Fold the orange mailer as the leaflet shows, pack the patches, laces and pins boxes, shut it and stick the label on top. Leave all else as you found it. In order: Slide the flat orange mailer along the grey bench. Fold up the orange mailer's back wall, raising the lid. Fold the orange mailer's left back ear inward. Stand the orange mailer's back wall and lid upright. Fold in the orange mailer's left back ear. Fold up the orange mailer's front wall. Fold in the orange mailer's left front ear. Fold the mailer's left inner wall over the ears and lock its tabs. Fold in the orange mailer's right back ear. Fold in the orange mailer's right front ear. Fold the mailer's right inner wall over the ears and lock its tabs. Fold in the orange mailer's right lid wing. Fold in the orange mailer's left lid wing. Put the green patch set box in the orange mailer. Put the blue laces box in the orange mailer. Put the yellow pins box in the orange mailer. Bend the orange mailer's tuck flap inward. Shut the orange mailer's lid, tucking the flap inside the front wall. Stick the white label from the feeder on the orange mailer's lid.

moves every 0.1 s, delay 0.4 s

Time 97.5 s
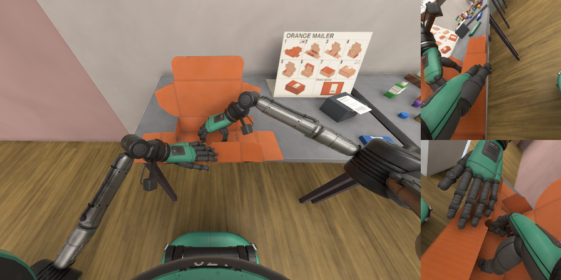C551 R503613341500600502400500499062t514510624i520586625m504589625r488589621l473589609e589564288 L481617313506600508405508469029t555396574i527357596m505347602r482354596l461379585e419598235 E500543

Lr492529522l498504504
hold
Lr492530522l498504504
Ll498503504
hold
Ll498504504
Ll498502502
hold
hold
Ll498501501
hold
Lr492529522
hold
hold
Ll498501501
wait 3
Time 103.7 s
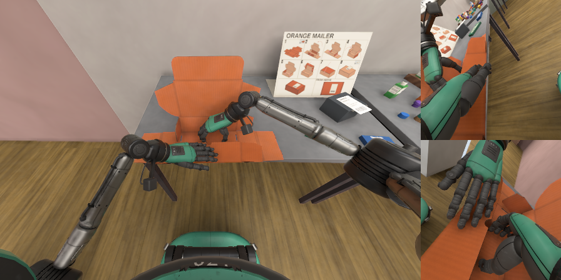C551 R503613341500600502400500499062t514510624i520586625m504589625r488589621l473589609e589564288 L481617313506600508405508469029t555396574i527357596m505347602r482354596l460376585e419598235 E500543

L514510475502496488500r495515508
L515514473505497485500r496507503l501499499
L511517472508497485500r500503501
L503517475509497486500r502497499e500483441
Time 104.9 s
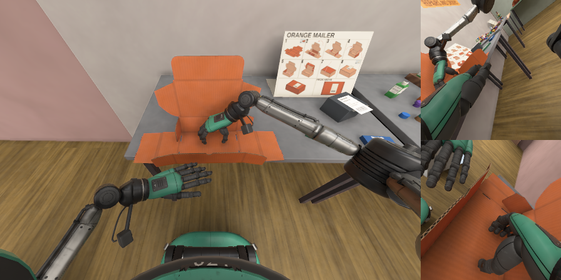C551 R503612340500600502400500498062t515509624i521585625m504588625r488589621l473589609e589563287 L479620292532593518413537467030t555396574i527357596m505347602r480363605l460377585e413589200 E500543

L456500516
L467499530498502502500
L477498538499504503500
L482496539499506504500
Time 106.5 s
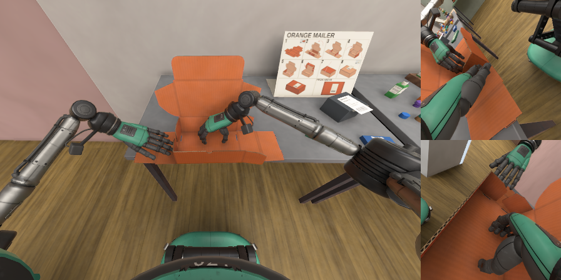C551 R503612341500600502400500498062t515509624i521585625m504588625r488589621l473589609e589563287 L439610328497599513401495511029t555396574i527357596m506348603r482354597l460377585e393578248 E500543

L534497501499513513500m500499499e521493529
L528499495500512511500i500499500m501500499e513491521
L516501495500508507500i500499500m501500499e506493511
Lm501501501e502497504
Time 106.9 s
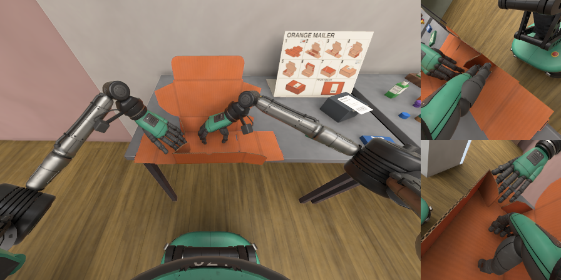C551 R503612340500600502400500498062t515509624i521585625m504588625r488589621l473589609e589563287 L451606334478597513408475529030t555396574i527357597m503346601r482355598l461377585e402576266 E500543

L501501501i500499499
Li500501500m500501501
Li500501501
Li500500499
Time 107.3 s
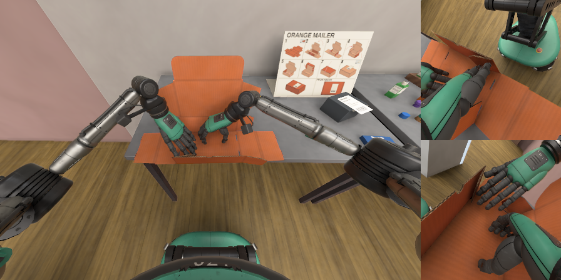C551 R503613341500600502400500498062t515509624i521585625m504588625r488589621l473589609e589563287 L460606333467593517417463542030t555396574i527357597m504346600r482355597l461377585e408573276 E500543

Li501499498
Li501498498
hold
Li501499499
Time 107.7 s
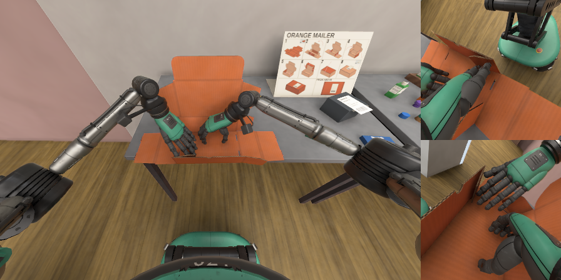C551 R503612341500600502400500498062t515509624i521585625m504588625r488589621l473589609e589563287 L460605333467593517417463542029t555396574i526358598m504347602r482355597l461377585e408573276 E500543

L501501502i501499499
L501502503
hold
Li501498498
Li501499498
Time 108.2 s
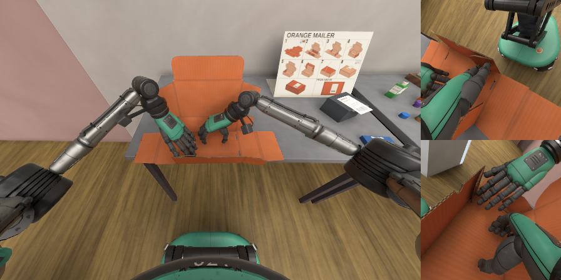C551 R503612341500600502400500498062t515509624i521585625m504588625r488589621l473589609e589563287 L460606333467593517417463542030t555396574i526356597m504347602r482355597l461377585e408573276 E500543

Li501500499
Li501501500
hold
hold
hold
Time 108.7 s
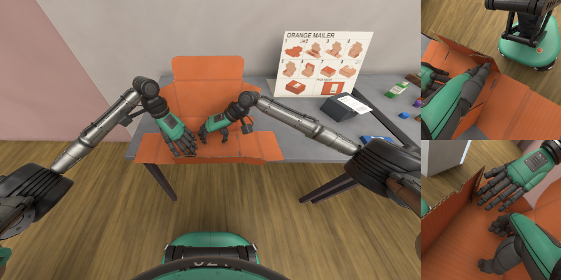C551 R503612341500600502400500498062t515509624i521585625m504588625r488589621l473589609e589563287 L461606333467593517417463542030t555396574i527355596m504347602r482355597l461377585e408573276 E500543

Li501497496
Li501497495
Li500497495
Li501497494
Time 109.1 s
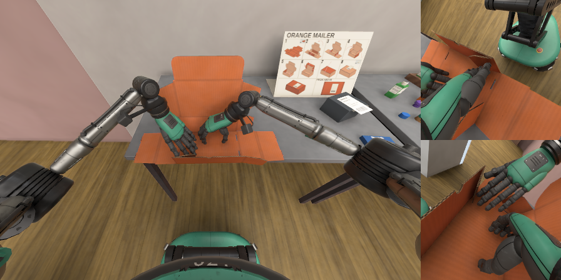C551 R503612341500600502400500498062t515509624i521585625m504588625r488589621l473589609e589563287 L461606333467593517417463542029t555396574i527358599m504347602r482355597l461377585e408573276 E500543

Li501496492
Li501495491
L496501504499497498500i501495490
L485501509500492493500i501495491
L479494512500490490500i500498496
L483477509500493493500
L492464504500496496500i500502504e489484504
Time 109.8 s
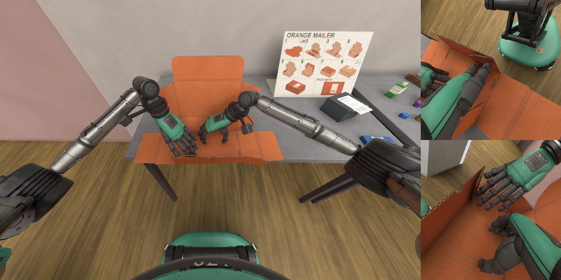C551 R503612341500600502400500498062t515509624i521585625m504588625r488589621l473589609e589563287 L460606333467593517417463542030t555396574i527355593m504347602r482355597l461377585e408573276 E500543

L499464497500496497500i500503506e487482503
L502475490500494494500i500503506
L504492481500491490500
L504506476501488487500i500502504
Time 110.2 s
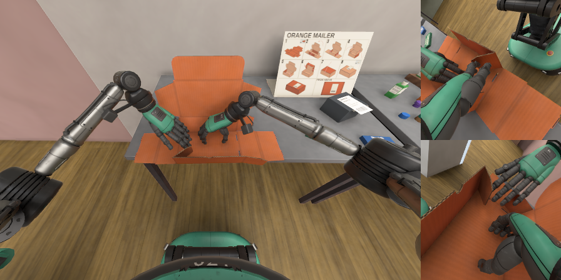C551 R503612341500600502400500498062t515509624i521585625m504588625r488589621l473589609e589563287 L454600336476596514409473532032t555396574i527352587m504347602r482355597l461377585e405572274 E500543

L504514473501487486500
L505516472501486485500
L506517471501486485500
L505517471501486485500
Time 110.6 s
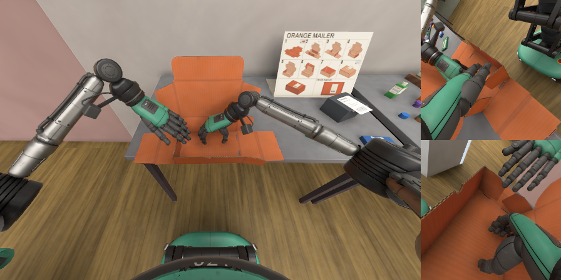C551 R503613341500600502400500498062t515509624i521585625m504588625r488589621l473589609e589563287 L455592331485598513404482522030t555396574i527355594m504347602r482355597l461377585e398568271 E500543

L505516472501487486500
L505516472500487486500
L506517471500487485500e495499444
L506518470501487485500e503503440
